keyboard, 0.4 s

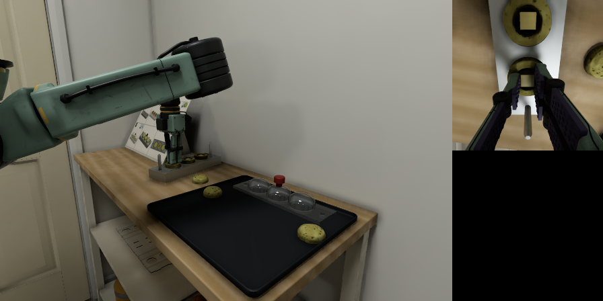R -181 219 810, 0 100 0, 78 0 -63, 17. Base. Camera 281, 0 23 97, 100 0 0

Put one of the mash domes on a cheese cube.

> r5 z15
